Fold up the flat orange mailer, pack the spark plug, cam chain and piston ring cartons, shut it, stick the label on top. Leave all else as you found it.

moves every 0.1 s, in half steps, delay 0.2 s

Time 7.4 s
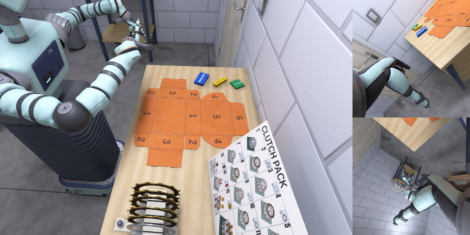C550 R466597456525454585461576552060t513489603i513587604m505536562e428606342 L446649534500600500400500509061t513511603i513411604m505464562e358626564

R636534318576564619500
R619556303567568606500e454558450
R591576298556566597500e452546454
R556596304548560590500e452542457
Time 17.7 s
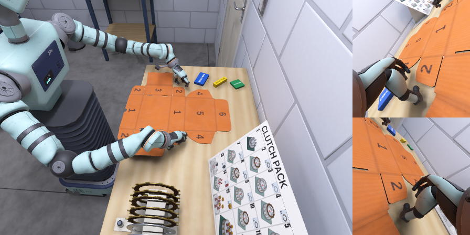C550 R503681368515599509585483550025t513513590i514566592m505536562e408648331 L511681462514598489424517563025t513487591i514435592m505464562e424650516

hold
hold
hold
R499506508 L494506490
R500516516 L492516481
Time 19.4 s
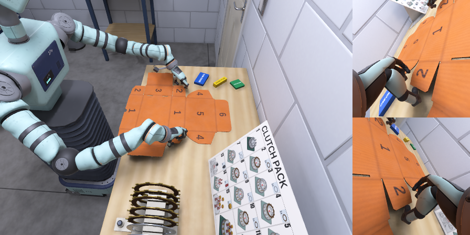C550 R503679372514599501585488552027t510512591i514566592m505536562e410647332 L510679458514599497424513564026t510488591i514435592m505464562e426649514

R501470528483502502500t510503498 L496472474517500498500
R500474531483500502500 L497474471517498498500t509498499
R502480533484500500500t510502499 L497480469516498500500t509499499
R503486534484502500500 L497486469516500500500
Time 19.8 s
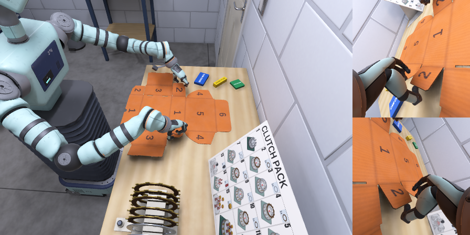C550 R503673375513598488585495553025t511513590i514566592m505536562e414642334 L509672455515598510424505565024t512486590i514435592m505464562e430645511

R502488536483502502500t509500500 L497490469517500498500t507501500
R502494536483500502500 L497492469517498498500
R500498534484500500500t506498501 L497494469514498498500t505503501
R499500530487502500500 L496496474511500498500t504503501
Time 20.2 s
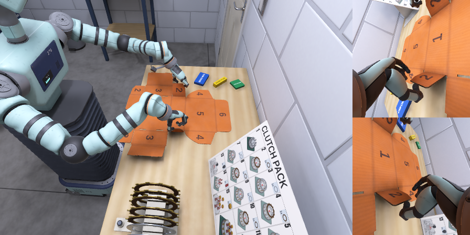C550 R504668380512596476585503553022t516516589i514566592m505536562e419638339 L509668449516596522424497565022t516484589i514435592m505464562e434641504

R499492508496502498500t503497501 L496490493504500499500t502503501
R497486490504500499500 L496482511497500500500t500503501
R494486487t501497501 L498482513t495501501
Rt495499501 Lt495500501
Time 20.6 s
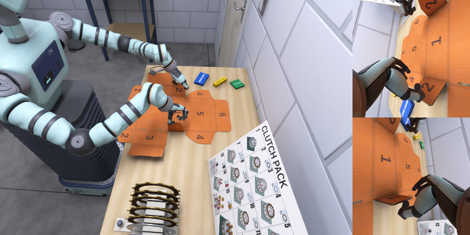C550 R505666385511594468585508552023t519515589i514566592m505536562e422636344 L509666444516594530424493564025t520486590i514435592m505464562e436639499

Rt494500501 L496494501t496499500
hold
R500498494502500499500t497502500i500498500 L500498506497500500500t499497500i500502500
R506502464514502498500t499504499i500496499 L510504531484500500500t499496499i500504499
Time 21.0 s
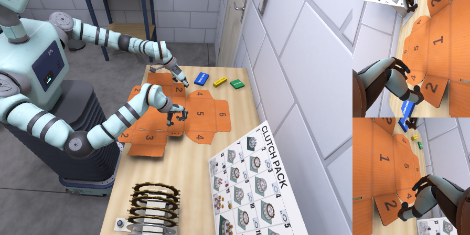C550 R504665384512595470585506553025t516513591i514566592m505536562e422636342 L509664446516594528424494565025t515487591i514435592m505464562e436638501

R508510433530502498500t500502500i500498500 L520512557470500502500t500499500i500502500
R505530432537500497500t500504499i500496499m500500499 L518530561464500502500t500497499i501504499
R504546452536500496500t500499500i500501500m500500501 L512546548464500502500t500501500i500499500
R502552480534500497500t500499500 L504550520466500503500
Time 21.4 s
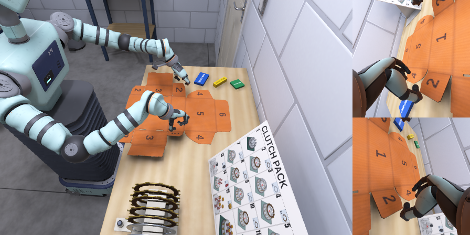C550 R506666376512597480585500552021t514516590i514563591m505536562e418638337 L511666452515597517424501565021t514484590i514438591m505464562e434640507

R500544506530502498500m500500501 L499544493470498502500t500501501
R501518523517516498500 L497520479482484500500
R502494530506528498500 L498494470494474500500
R500480534500520497500 L495480467499480498500
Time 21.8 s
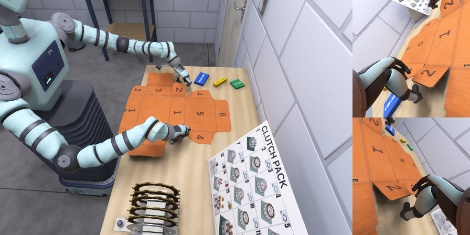C550 R507677372514599506585485550022t514515590i514563591m505536563e412646334 L513676456513599492423515562022t514485590i514437591m505464562e428648511

R499478533 L494476468
R502478533500502500500t500501500 L495476467
R502478536 L495478467
R500480537 L496480464t500500499
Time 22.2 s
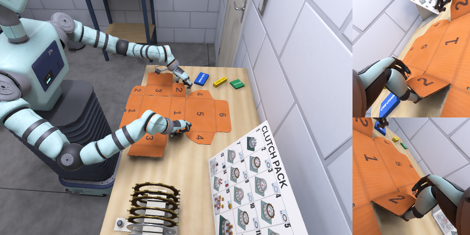C550 R507675378516599506591483538023t513515591i514564591m505536563e413647337 L513674449515598491416517551022t513485591i514437591m505464562e428649507

R500482540 L495482460
R500488543 L493490458
R499496545t501501500 L493498456
R501506547 L493506456
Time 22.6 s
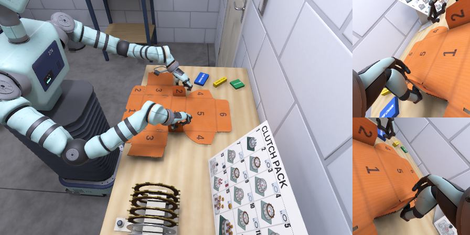C550 R508671386516599506591483537022t513515591i514564591m505536563e416646341 L513670441515598491416517551022t513485590i514437591m505464562e431648503

R502516543 L495516457t501500500
R500526537 L494524463
R499530533t501501500 L495530470
R500532524 L496532477
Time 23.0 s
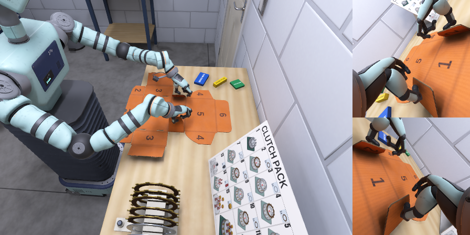C550 R509673396516599506591483537022t513515591i514564591m505536563e419646347 L512672432515598491416517551022t513485590i514437591m505464562e432648496

R499530517 L496530483
R497518508t501500500 L495518491t501500501
hold
hold
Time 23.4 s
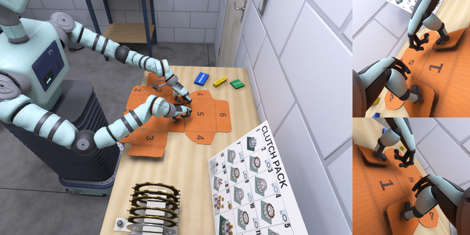C550 R509680402516599506591483537021t514516591i514564591m505536563e419649352 L511680426515598491416517551022t513485590i514437591m505464562e431650491

R499494498t501499500 L498494504
R498476491 L499476511
R497456481 L498454520
R494448468t500499500 L500448531
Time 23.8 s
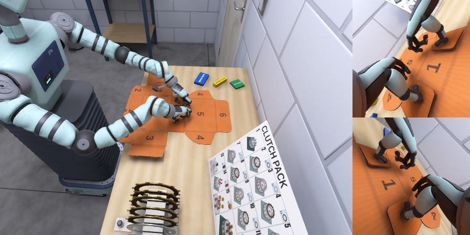C550 R509681402516599506591483537021t514516590i514564591m505536563e418649352 L511680426515598491416517551022t514485591i514437591m505464562e430650491

R495452457 L501452541t499500500
R494460450t499500500 L500460550
R492464451 L500466552
R490458467 L494458536
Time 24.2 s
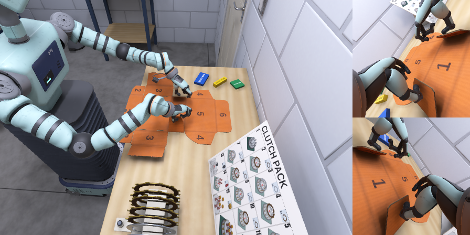C550 R509671395516599506591483537022t514515590i514564591m505536563e418646346 L512671432515598491416518551022t514485591i514437591m505464562e432648496

R485452486498498501500 L483450514
R473464505497484503500 L454462492
R461482515497472503500 L422482477
R454490521495466504500 L404492471499498496500
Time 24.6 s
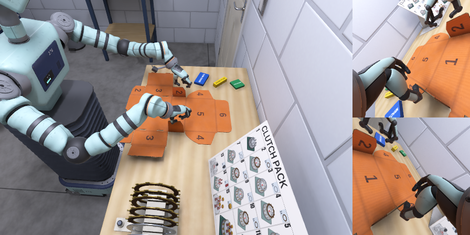C550 R507663388516599506591483538022t514516590i514564591m505536563e417643340 L511662440515598491416518551022t513485591i514437591m505464562e432645503

R450492525495464504500 L397498472495496491500
R446492526495464504500 L396506474494496490500
R446494526495466507500 L395512476492496488500
R450498527495466507500 L395518479492496488500
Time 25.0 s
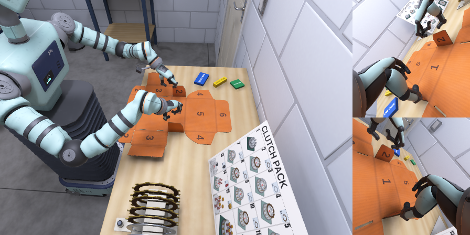C550 R498661392512599506580487559022t514516590i514564591m505536563e416642337 L492660435519598490416522550022t513485591i514437591m505464562e426653507

R451502529495464504500 L394520480492496488500
R454512529495464504500 L394522480492496488500
R459524529495464507500 L395522479494496487500
R467534526497466505500 L395522479494494487500
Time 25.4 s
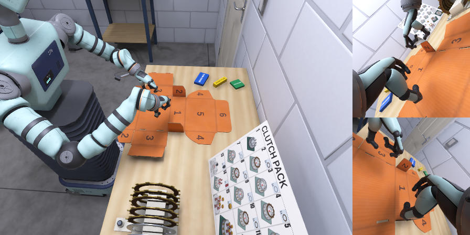C550 R486661398507600505562492578022t514516590i514564591m505536563e415642335 L470664430529595485417533545022t513485591i514437591m505464562e414665508

R476542521495466504500 L399524481492494488500e431540496
R485550516495466504500 L413540485492496488500e436528515
R492554509495466504500 L433558489492496488500e441518527
R495552504495472504500 L462562496495498491500e461508528
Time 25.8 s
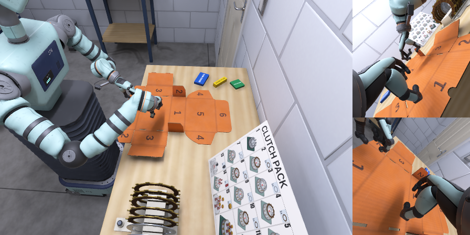C550 R479668403503600502539496592022t514516590i514564591m505536563e415645338 L448669426539590482419543540022t513485591i514437591m505464562e398676507

R497548503497480503500 L489556499e482498526
R497542500498490501500 L500536500e496496514
R499534498 L500510500500500500500e501498504
R499524498 L497498500e503500500
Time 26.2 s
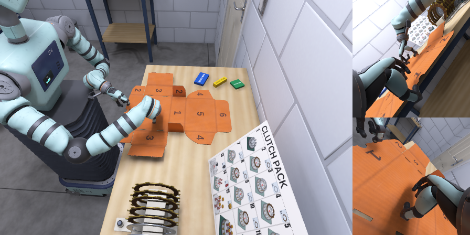C550 R478680405500600500519500598022t514516590i514564591m505536563e416648343 L439682424545587479422550537022t513485591i514437591m505464562e389679512

R497520500
hold
Rt500503501i500497501m500500498
Rt501506500i501493500m500500497
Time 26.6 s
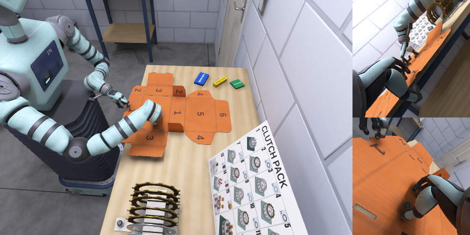C550 R478684404500600500518500598021t513516589i514564590m505536563e415649344 L438683424546587479422550537022t513485591i514437591m505464562e388678513

Rt501509499i501491499
Rm500500497
R498518501t501506500i500497500m500500497
Rt501503501i500502502 L503498503
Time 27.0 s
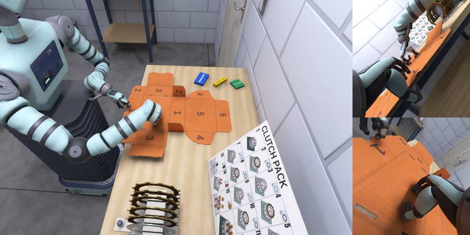C550 R478684404500600500518500598018t513517589i514559589m505536560e415649344 L439683424546587479422550537022t513485591i514437591m505464562e389678513

Rt501501502i499503502m500500497 L505498503
Rt501499503i499505503
Rt501497503
Ri499506503
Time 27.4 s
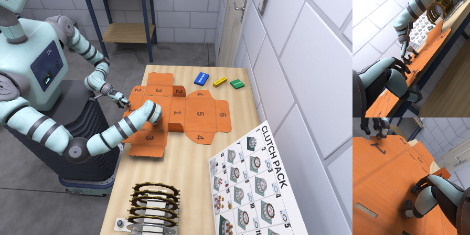C550 R478685404500600500518500598013t513521588i515556588m505536557e415649344 L439684424546587479422550537022t513485591i514437591m505464562e389678513

Rt501496503m500500502
L506502500
Ri499506503m500500503 L516508500
Rm500500503 L526508499
Ri499506503 L533500498
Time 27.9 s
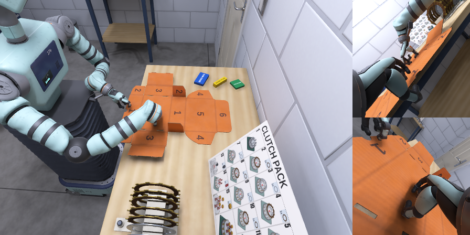C550 R478685404500600500518500598014t513520588i515556588m505536557e415649344 L440684424545587479422550537022t513485591i514437591m505464562e389678513

Rt501497503 L530488498500500503500
Rm500500501 L516478500504500507500
L507470499507500515500e523496478
Rm500500501 L509466498510500521500
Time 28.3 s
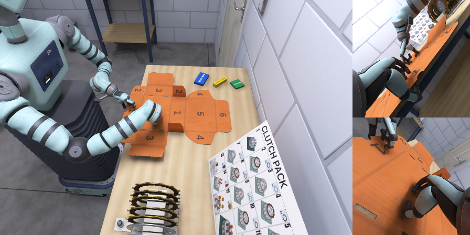C550 R478685404500600500518500598015t513519588i515557588m505536560e415649344 L446684424545587479421549537022t513485591i514437591m505464562e393677512

L514462498511500525500t500499499
L519460497513500528500
L524460498512500524500
L531460497509500516500
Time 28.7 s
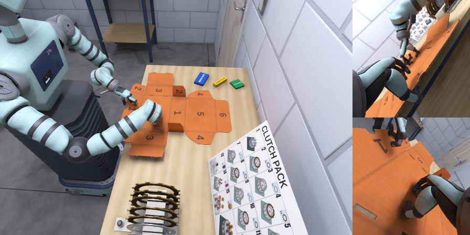C550 R478685404500600500518500598015t513519588i515558588m505536561e415649344 L447678424532594485415535540024t514486592i514437591m505464562e398677505

L541462496t499497498
L550468497501500504500
L557478496t499497497
L561488495t499497498e541472499
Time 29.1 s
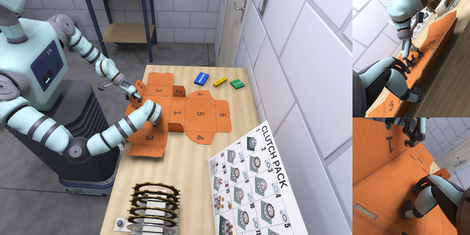C550 R478685404500600500518500598015t513519588i515558588m505536561e415649344 L454671423520598491412522542023t514486591i514437591m505464562e404675494

L561500495t500497498e538474507
L558510497t500497498
L551520498
L543526498
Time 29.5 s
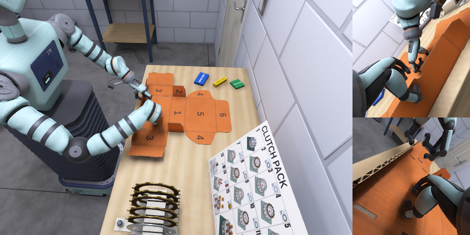C550 R478685404500600500518500598015t513519588i515558588m505536561e415649344 L466669422518598492411520542022t514485590i514437591m505464562e412669493

L530522498
L514512501t499498500
Lt498498500
L508510501t498498501
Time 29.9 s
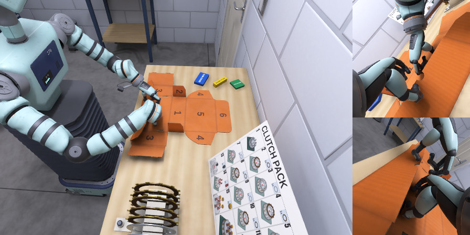C550 R478685404500600500518500598015t512519588i514558588m505536561e415649344 L474672421518598492411520542022t516484589i514437591m505464562e415667494

Lt497498500
Lt497498501
L504496502t496498501
L500474503501502502500
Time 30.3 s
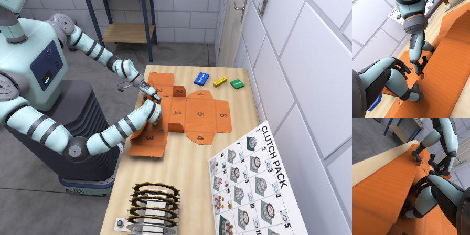C550 R478685405500600500518500598016t512519588i514559588m505536561e415649345 L475672421518598491411520542022t516484589i514437591m505464562e416667494

L490450513501506502500t496498500
L478430527501508502500t497498500
L465438548503506503500e504492523
L455466570503506503500t501501500
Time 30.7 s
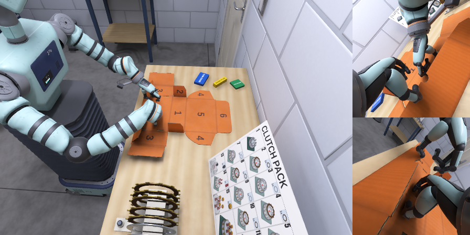C550 R478685405500600500517500598016t513519588i515559589m505536561e415649345 L474667422517598492412519544021t513483590i514437591m505464562e417666493

L449488585503506503500
L449496591501506504500
L449498591502506506500t501501500
L449498591504506505500
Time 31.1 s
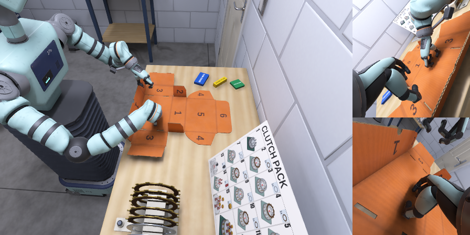C550 R478685405500600500517500598016t513519588i515559589m505536561e415649344 L465658436516598492414518548021t513484590i514437591m505464562e414666502

L457512576503506503500
L472536550503504503500e439522539
L487538527
L495520510
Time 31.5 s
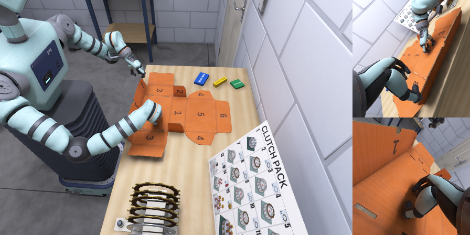C550 R478685405500600500517500598016t513519588i515559588m505536561e415649344 L455659455513599492416516552022t513484590i514437591m505464562e404668519

L498504501
hold
hold
hold
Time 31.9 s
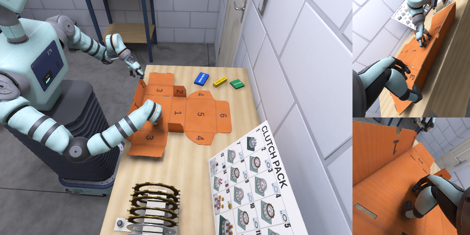C550 R478685405500600500517500598016t512519588i515559588m505536561e415649344 L453664459512599493416514553022t513484590i514437591m505464562e397671521

hold
L500500497
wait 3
L508530501500506500500
L518558503500512500500
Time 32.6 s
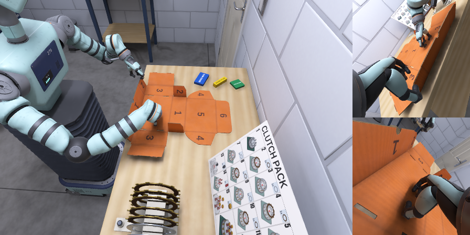C550 R478685405500600500517500598016t512519588i515559588m505536561e415649344 L453664459512599493416514553022t513484590i514437591m505464562e397671521

L527546501
L534518497500504500500
L542494493500514500500e533488493
L549482490500526500500e547476497
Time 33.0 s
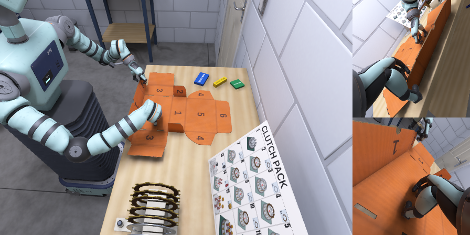C550 R478685405500600500517500598016t512519588i515559588m505536561e415649344 L456673459512599492419514557022t513484590i514437591m505464562e392673521

L546484487500532500500e550472497
L540488482500534500500e544476493
L533490474500536500500e543478489
L528492471500538500500e543480482
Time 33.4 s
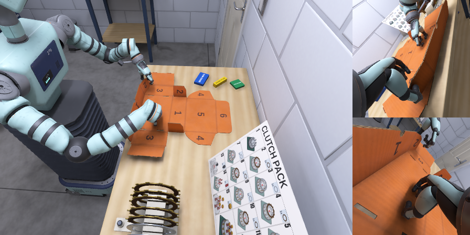C550 R478685405500600500517500598016t513519588i515559588m505536561e415649344 L466671457510599491430513570022t514485591i514437591m505464562e401669520

L524494466500536500500
L520496462500536500500
L510496460500536500500t499499500
L503494458500536500500
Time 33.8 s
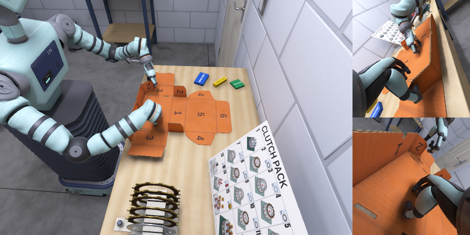C550 R478685405500600500518500598016t512519588i515559588m505536561e415649344 L472670450507599489452513587022t514485591i514437591m505464562e411665516

L495494457498536501500
L488496458500538500500
L480496459500538500500
L473496460500536500500
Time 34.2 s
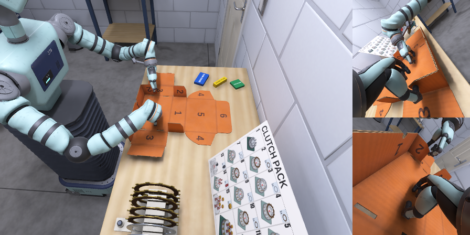C550 R478685405500600500518500598016t513519588i515559588m505536561e415649344 L473669441503599487477513596022t513485591i514437591m505464562e418660511

L467496465500534500500t500499499e513496473
L464498470500534500500
L462502474498534501500
L459504480500532503500t501499500
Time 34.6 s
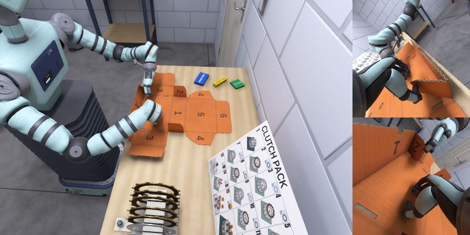C550 R478685405500600500518500598016t513519588i515559588m505536561e415649344 L467669433500599487505513599022t513485591i514437591m505464562e422658505

L459506485501530502500
L462506490500526500500
L476504494500516500500
Lt501500500
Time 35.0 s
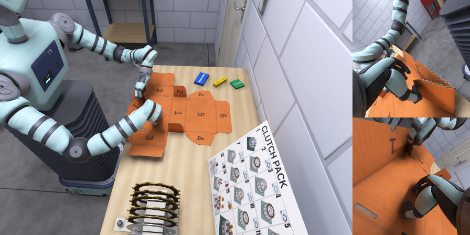C550 R478685405500600500517500598016t513519588i515559589m505536561e415649344 L458670429496599487529513595022t513484590i514437591m505464562e423658503

hold
hold
hold
hold
L502496499
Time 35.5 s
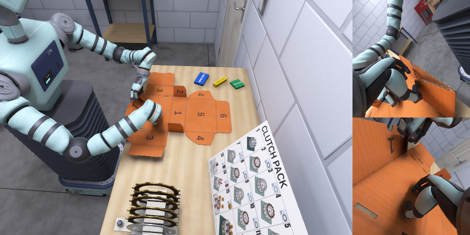C550 R478685405500600500517500598016t513519588i515559589m505536561e415649344 L455670428495599488536513592022t514484590i514437591m505464562e423658503

L503492500
L501490502
L501490502
L503488500503492500500
L504486499504484502500
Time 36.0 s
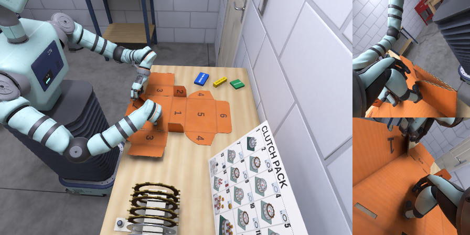C550 R478685405500600500517500598016t513519588i515559589m505536561e415649344 L455669428495599487536513592022t514484590i514437591m505464562e424657503

L506486498507476502500t500500501
L509486498510470502500e501496502
L510484499511466501500e504494502
L510482499511464501500
